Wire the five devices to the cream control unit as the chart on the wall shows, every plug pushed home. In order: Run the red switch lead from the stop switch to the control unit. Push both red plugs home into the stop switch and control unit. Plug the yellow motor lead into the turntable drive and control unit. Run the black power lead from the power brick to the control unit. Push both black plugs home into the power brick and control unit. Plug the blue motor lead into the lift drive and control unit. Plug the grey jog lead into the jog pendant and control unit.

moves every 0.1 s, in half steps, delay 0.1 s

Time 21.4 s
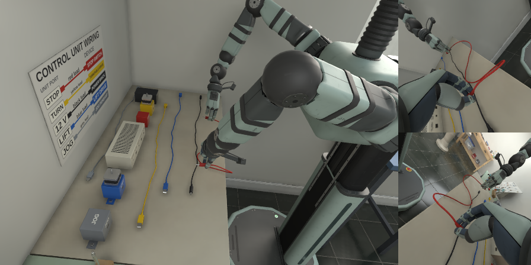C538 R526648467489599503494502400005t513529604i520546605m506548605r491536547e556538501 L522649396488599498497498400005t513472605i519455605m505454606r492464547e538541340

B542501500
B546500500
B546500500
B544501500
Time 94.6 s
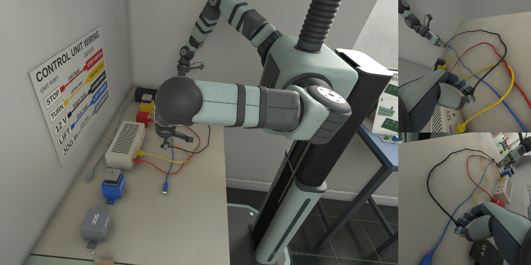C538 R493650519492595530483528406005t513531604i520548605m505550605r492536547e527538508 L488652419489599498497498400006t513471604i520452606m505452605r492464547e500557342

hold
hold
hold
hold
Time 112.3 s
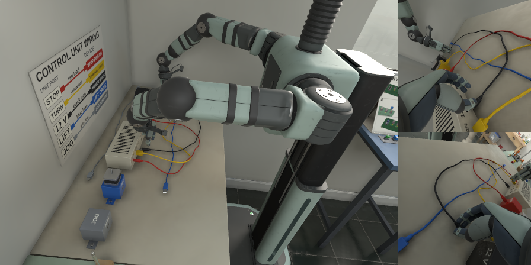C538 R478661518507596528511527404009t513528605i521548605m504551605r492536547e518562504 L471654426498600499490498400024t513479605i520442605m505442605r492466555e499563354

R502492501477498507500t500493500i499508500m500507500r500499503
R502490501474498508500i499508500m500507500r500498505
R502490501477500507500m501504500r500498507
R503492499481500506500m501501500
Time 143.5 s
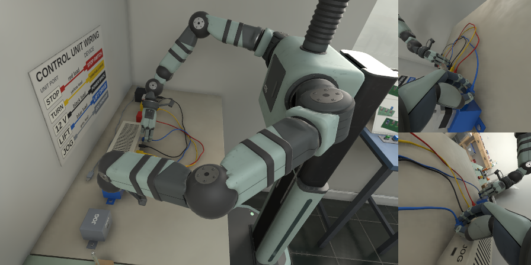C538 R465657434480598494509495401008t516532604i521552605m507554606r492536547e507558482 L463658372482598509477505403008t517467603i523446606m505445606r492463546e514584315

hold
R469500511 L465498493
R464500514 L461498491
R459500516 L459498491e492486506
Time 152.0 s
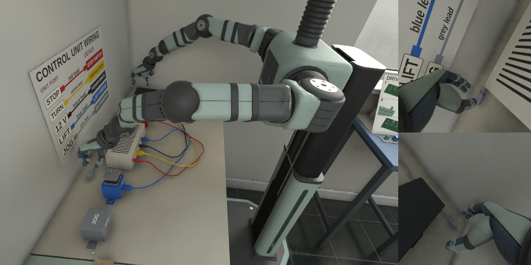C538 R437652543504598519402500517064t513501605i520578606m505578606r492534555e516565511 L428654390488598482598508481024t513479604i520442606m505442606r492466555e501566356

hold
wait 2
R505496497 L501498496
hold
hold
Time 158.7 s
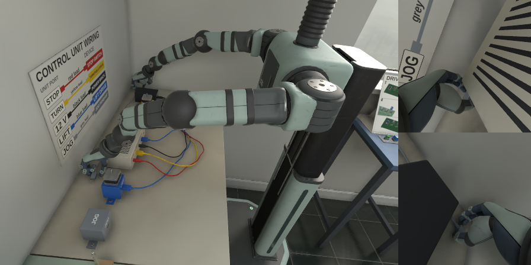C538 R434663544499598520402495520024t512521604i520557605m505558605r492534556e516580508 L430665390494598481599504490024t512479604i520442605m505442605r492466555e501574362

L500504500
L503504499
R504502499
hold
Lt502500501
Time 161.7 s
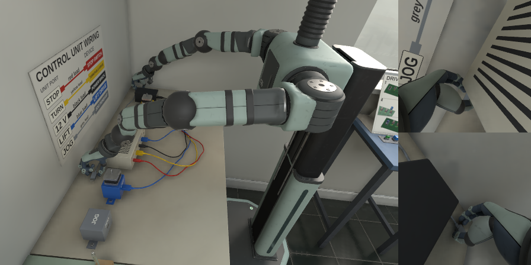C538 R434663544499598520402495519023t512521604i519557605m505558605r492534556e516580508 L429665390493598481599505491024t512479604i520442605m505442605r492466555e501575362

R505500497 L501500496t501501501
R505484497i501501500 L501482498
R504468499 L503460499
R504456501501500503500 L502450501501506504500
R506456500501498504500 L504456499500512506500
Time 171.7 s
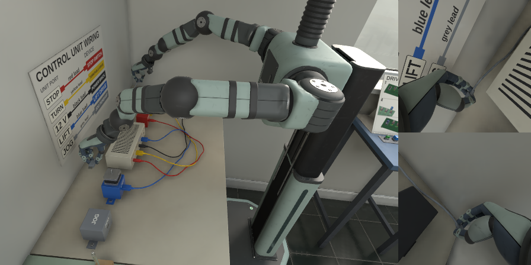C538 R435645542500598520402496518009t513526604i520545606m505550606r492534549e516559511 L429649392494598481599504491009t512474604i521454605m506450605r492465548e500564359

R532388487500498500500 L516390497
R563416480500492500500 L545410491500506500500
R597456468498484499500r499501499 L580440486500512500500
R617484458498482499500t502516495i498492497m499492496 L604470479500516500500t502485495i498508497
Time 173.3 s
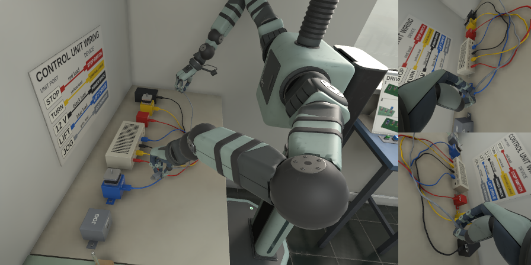C538 R494633494484598513425496434008t512525605i521544606m506549606r491536547e552531532 L487636369482598492561504421009t512474605i520455606m506451605r492463546e544560298

R493546403500438500500t502522493m499489495 L495548450498558499500t502480493i498511495m499510495
R493542405497442501500t502522492i496489495 L496546453500556500500
R493540412497446501500 L497540457499550502500
R496534427499454502500t502521493i497491496 L498532466499542502500i496510496
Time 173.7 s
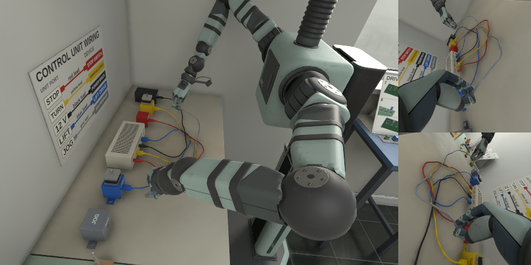C538 R492644473480598504462496408008t512525605i521544606m507549606r491536547e534539524 L486646359481598499523504403008t512474605i522455605m505451605r492463546e545563297

R498526442500464500500t502517495i499492497m498491496 L498526474500534500500t502484495i496507497m500508497
R500514466498478499500 L499514485500520500500m500507497
R501504490 L502504494500508500500t502485495i498508497
hold
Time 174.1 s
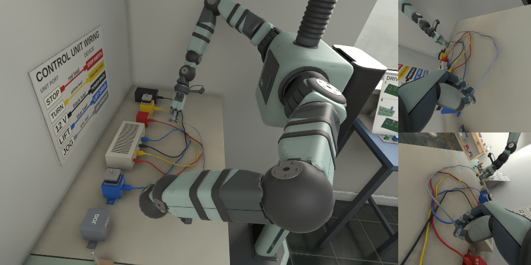C538 R491650460480598499488496401008t512525605i521544606m505549606r491536547e523544515 L485652353480598505498504400009t512474605i520455606m505451606r492463546e540563300

hold
hold
hold
L501500503
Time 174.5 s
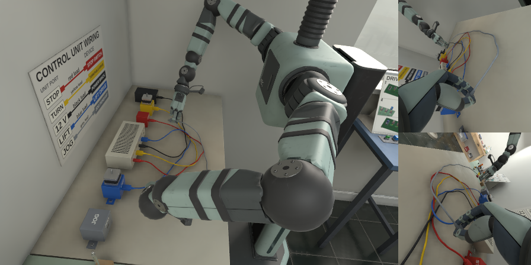C538 R491650460480598498489496401008t512525605i521544606m505549606r491536547e523544515 L485652352481598505497504400009t512474605i521455606m505451606r492463546e540563300

R499502504 L501500504
hold
hold
hold
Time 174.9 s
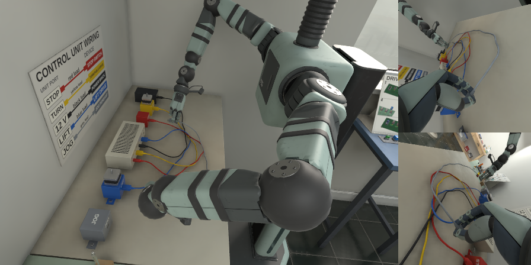C538 R490650460480598498488496401008t512525605i521544606m505549606r491536547e522545515 L485652353481598505498504400009t512474605i521455606m505451606r492463546e540563300

B500502500
B500512500
R502500501 B500523499
R502498494502500501500 L502502494500500500500 B500527499
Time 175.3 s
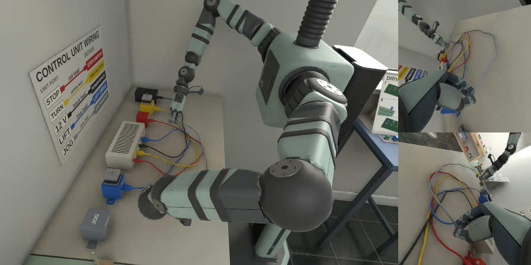C538 R490651458480598498488495401008t512525605i521544606m505549606r491536547e522545513 L485652351481598504498504400009t512474605i521455606m505451606r492463546e539563298

L501502490 B500520500
hold
hold
hold
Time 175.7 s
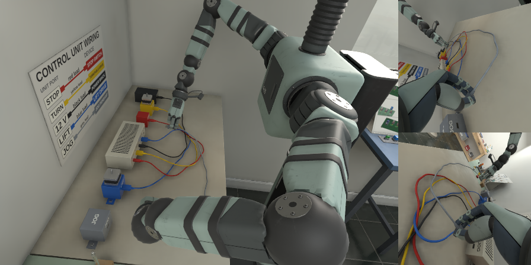C538 R490650448480598499489497401008t512525605i521544606m505549606r491536547e522544504 L484653341481598505498505400009t512474605i521455606m505451606r492463546e539563290

hold
hold
hold
hold
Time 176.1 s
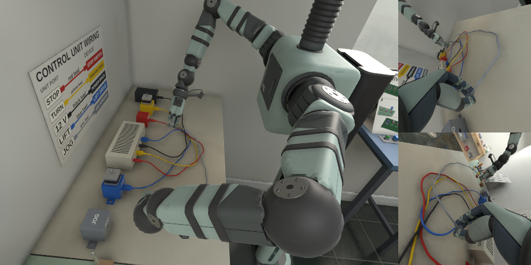C538 R490650451480598498488496401008t512525605i521544606m505549606r491536547e522544505 L484652344481598504497504400009t512474605i521455606m505451606r492463546e539562291

hold
hold
R481502488500494500500 L482500496500508500500
R457506471500486500500 L463504486499514502500
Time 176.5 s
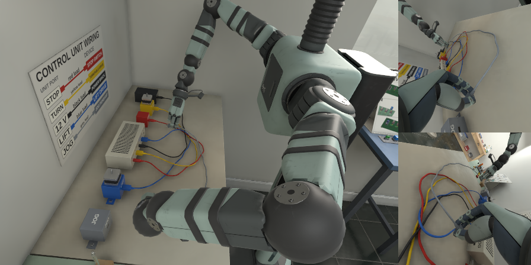C538 R489650450480598499489496401008t512525605i521544606m505549606r491536547e522544505 L484652343481598505497504400009t512474605i521455606m505451606r492463546e539563290

R444512465500482500500 L453510483499516502500
R445514469499482502500 L456514486500516500500
R457514482499484502500 L468510494500514500500
R472510495499486502500 L481506500499510502500
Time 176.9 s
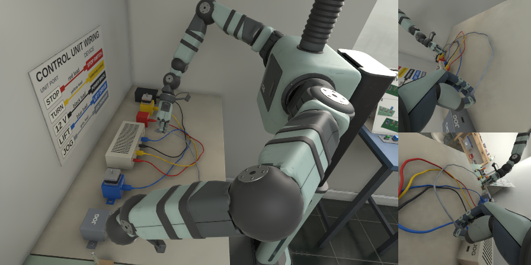C538 R478653443480598496501496400008t512525605i521544606m505549606r491536547e515549497 L474655340481598507485504401009t512474605i521455606m505451606r492463546e529563296

R487504502 L491502501499506502500
hold
R502500501500500500500
hold
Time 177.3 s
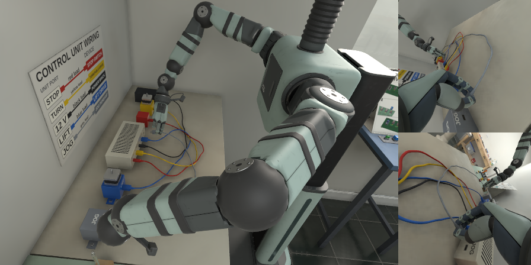C538 R475654443480598495506496400008t512525605i521544606m505549606r491536547e513551494 L472656340481598508481504402009t512474605i521455606m505451606r492463546e526563299

hold
R501498503 L501498503
hold
hold
R504498501 L504498501
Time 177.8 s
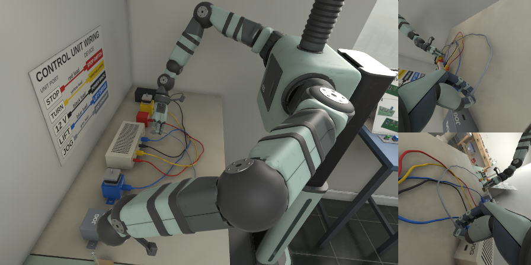C538 R475654443480598495506496400008t512525605i521544606m505549606r491536547e513551494 L472656340481598508481504402009t512474605i521455606m505451606r492463546e526563299

L504496501
hold
R502498501
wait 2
R496504501497504501500 L496504501499494502500
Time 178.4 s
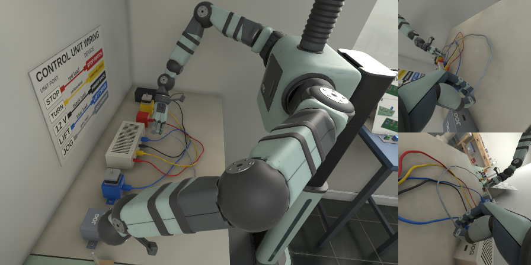C538 R475654443480598495506496400008t512525605i521544606m505549606r491536547e513551494 L472655340481598508481504402009t512474605i521455606m505451606r492463546e526563299

R489508501497510503500 L487510500500488506500
R485510499496514505500 L483512501500486506500
R485510499496514505500 L481508500500488506500
R485506501497510503500 L485506501501492504500
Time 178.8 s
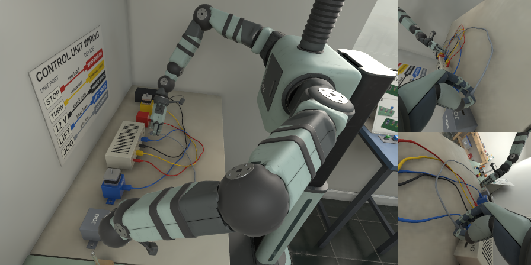C538 R472656442477597494499494400008t512525605i521544606m505549606r491536547e513554495 L469658340477597506489504401009t512474605i521455606m505451606r492463546e526565299

R487504500 L486502504
R494502500 L492502504
L497500501
L502498501
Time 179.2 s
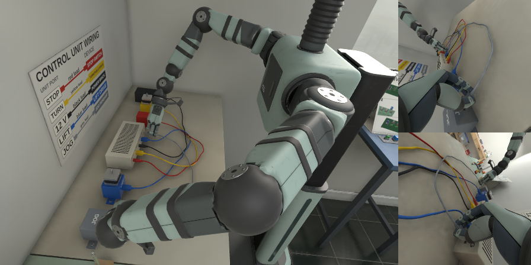C538 R469657442476597494496493400008t512525605i521544606m505549606r491536547e513556495 L466659340476597506492504400009t512474605i521455606m505451606r492463546e525566300

R502498501
hold
hold
R499498502501504498500 L497496501503502499500
R497496503503506499500 L493496502505504497500
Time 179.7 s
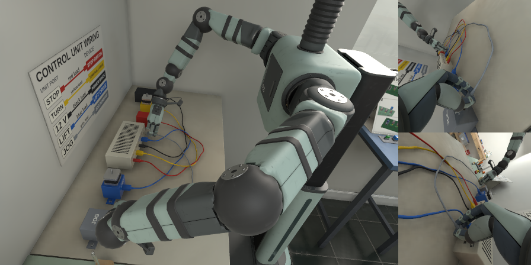C538 R469657442477597494495493400008t512525605i521544606m505549606r491536547e513556495 L466659340476597507491505401009t512474605i521455606m505451606r492463546e525567300

R495496503 L491498501
R496498501 L494498500
R495500503 L496498501
R494498504 L494496500500500500500
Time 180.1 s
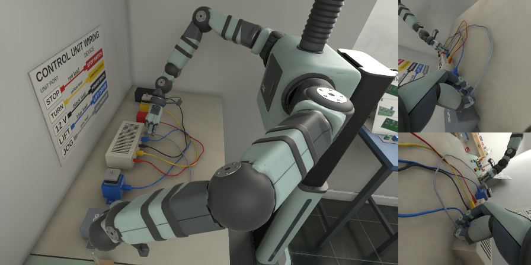C538 R468657442477597496493494400008t512525605i521544606m505549606r491536547e513555494 L464659340477597508490506401009t512474605i521455606m505451606r492463546e523567301

R494498504 L492496499
R492498504 L492496499t502484495m500508496
R492498504t502519494i497491497m500490496 Lt502482494i497509496m500509496
Rt502521493i496490496m500489495 L494496500t502480493i497510496m500510495
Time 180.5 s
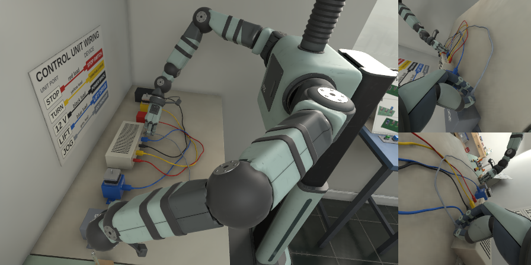C538 R467657443477597495493494400008t512525605i521544606m505549606r491536547e512556494 L463658340478597509490507401009t513474605i521455606m505451606r492463546e522568302

Rt503523492i496489495m499488494 Lt502479493
Ri496488495m498487494
Lt502480493
hold
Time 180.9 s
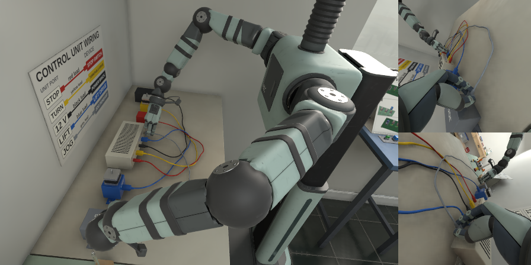C538 R467656443477597495493494400008t512526605i520544606m506549607r491536547e512556494 L463658340478597509490507401008t513474605i521454606m506450606r492463546e522568303

hold
R494500504
hold
hold
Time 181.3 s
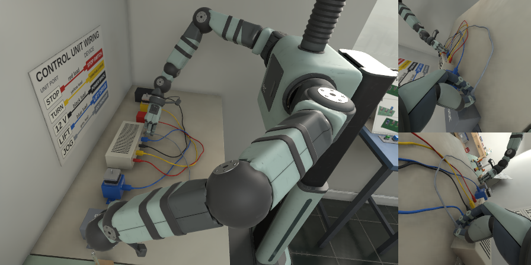C538 R467657443477597495494494400008t512526605i520544606m505549607r491536547e512556494 L463658340478597509490507401008t513474605i521454606m507450606r492463546e522568303

hold
hold
hold
hold
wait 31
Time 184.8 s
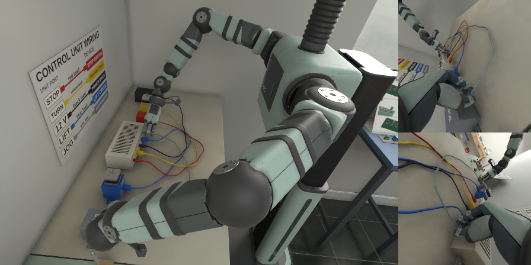C538 R467657443477597495494494400008t512526605i520545606m505549607r491536547e512556494 L463658340478597509490507401008t513474605i521454606m507450606r492463546e522568303

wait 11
Lm498511495
hold
hold
hold
hold
hold
hold
hold
hold
R489498507 L488496498
R484498510 L480494498
R480498510 L473494498
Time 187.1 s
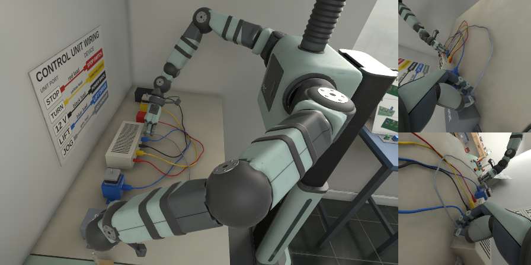C538 R467656443477597495494494400008t512526605i520545606m505549607r491536547e512556494 L463658340478597509490507401008t513473605i521454606m505450606r492463546e522568303

R475498511 L470494496
R471498512 L466494495
R467500512 L464494495
R464500514 L464496495
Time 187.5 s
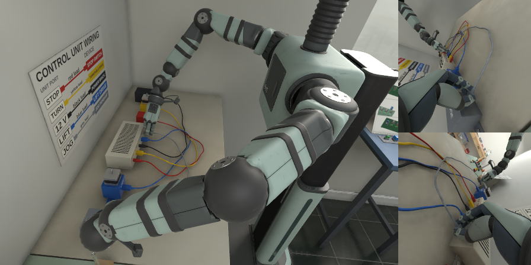C538 R466656443479598495494493400008t512527605i521545606m505550607r491536547e512558493 L462658339480597509489507401008t515471604i523452607m506448607r492463546e519569306

R460500514
R460500514
hold
hold
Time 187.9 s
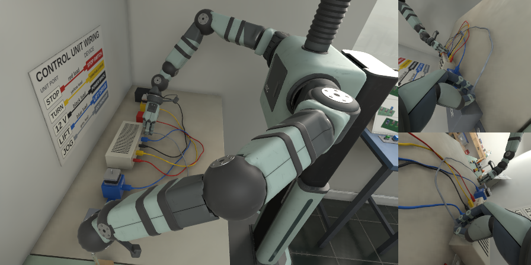C538 R465655444479598494495493400008t514528605i522547607m506552608r491536547e512558493 L461658339480597509489507401008t515471604i523451607m506448607r492463546e519569306

hold
hold
R459504516 L462496494
R457506517 L456498492
R455504517 L454498493
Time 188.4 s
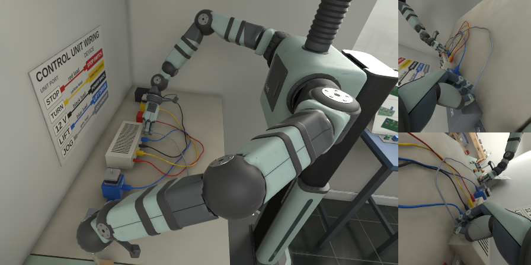C538 R465655444480598494495493400008t515529605i523548607m506552608r491536547e512559492 L461658339480598510489508401008t516469604i524450607m506446607r492463546e518570307

R452504518 L452496493
L452496493
hold
hold
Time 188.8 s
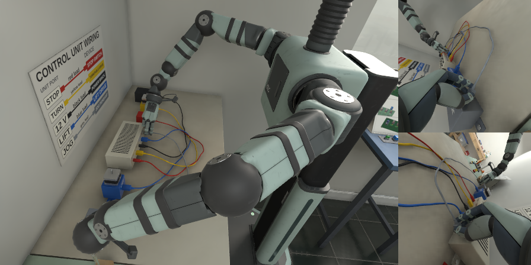C538 R465655444480598494496493400008t516530605i524549607m506553608r491536547e511559492 L460657339481598510488508401008t516467603i526447608m506445608r492463546e517570308

hold
R467508512 L467500498
R479512508 L475500498
R483512507 L481502500
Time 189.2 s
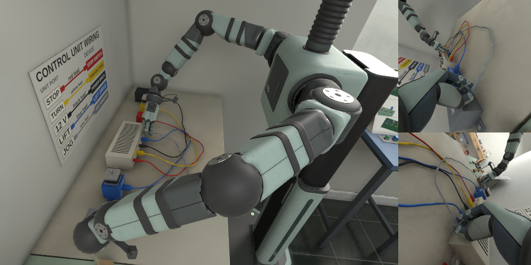C538 R465656444479598494495493400008t516530605i524549607m506553608r491536547e512559492 L460658339480597510488507401008t516467603i526448607m506445608r492463546e517570308

R487510508 L483502501
R486506510
hold
hold
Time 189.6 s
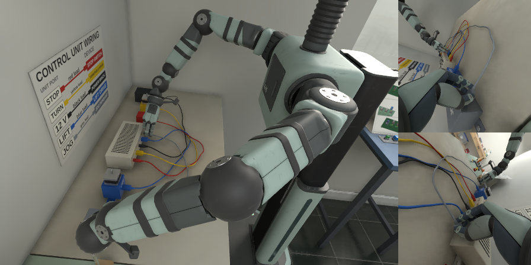C538 R465657443478597494494493400008t516530605i523549607m505552608r491536547e512558493 L460658339479597509489507401008t515468603i525449607m506446607r492463546e519569306

R479504512
R474504515
R469504517
R464504520
R461502523
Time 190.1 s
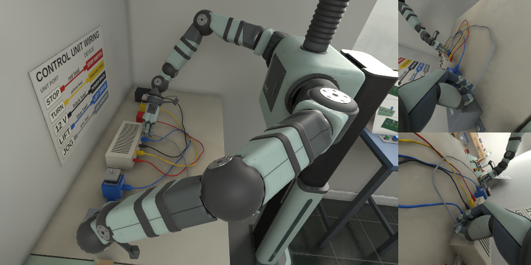C538 R465657443478597494495493400008t516530604i523550607m505552608r491536547e512559493 L460658339479597509489507401008t515468603i524449607m505446607r492463546e519569306

R459502522
hold
R463502517503506505500
hold
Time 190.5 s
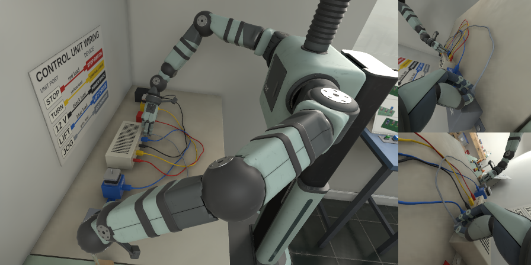C538 R464657444479598494496493400008t515531604i524549607m506554608r491536547e512559492 L460658339478597509489507401008t514468603i524449607m505446607r492463546e519569306

hold
R475502511t500509497i496491498m499491497 L485500501t500493497i496508497m500508497
R487500506t499500500i500499500m500499500 L491500503t500499500i500500501m500501500
R492500504t500499500i500501500m500501500 L492500504t501500500i500499500m500499500
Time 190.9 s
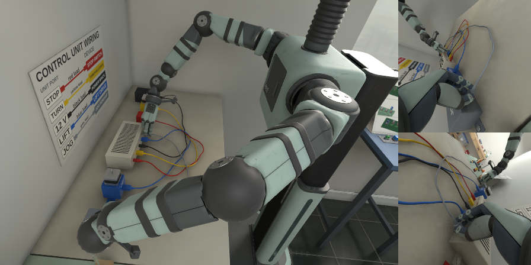C538 R464657444479598494495493400008t515531604i524550607m506554608r491536547e512559492 L460658339478597509489507401009t514469603i524449607m505446607r492463546e519569306

R495498503 L495496503t501500500i500499500
R499486502t500500499i499502500m500500499e505490510 L499486504t500500499i499499500m500499500
R506474502t500499499i499503500m500501499 L505472504t499501500i499498500m500499500
R528466503t500495500i499507499m500504499 L528466505t499505500i498495499m500496499e530480474
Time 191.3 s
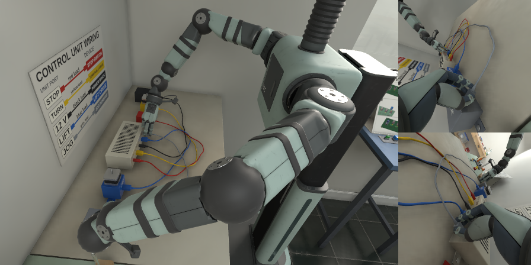C538 R464656444478597496494494400011t515529605i524550607m506556608r491536547e512557494 L460658339478597509490506401012t515470604i526447607m506444608r492463546e520568304

R559466505t499492500i498511497m500505498r500499504 L560470503t499509501i497493498m500495499r500501504
R585460509501500503500t498492501i498510498m500503499 L580462507499498504500t499508500i497494498m500498498r500503505
R594452516503500505500i498505499m500500499r501499504 L588450514498498506500t499504501i497498499m500501499r500501505
R590444527504500508500t498499500i498500500r501499505 L586442521496496507500r500501505
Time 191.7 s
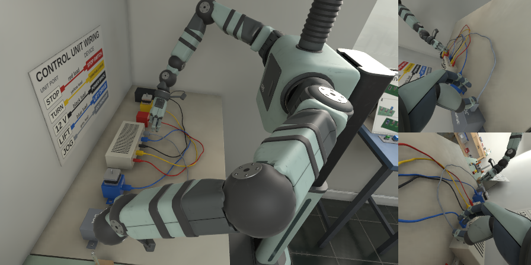C538 R474649445476597496493494400024t514522604i522558605m506560606r491535549e517547499 L470651340476597508490506401024t514477604i522441606m506440606r492465549e530562296

R581438537505498510500t499500500m500498499 L579438530495496509500i499501500r500501504
R573438540506498508500r500499504 L571440534495496509500t499500500i499501500r500501503
R565442538504498508500i500499500e577450542 L564444531496496507500
R553452532504498508500e571462535 L553452525498498506500r500500501
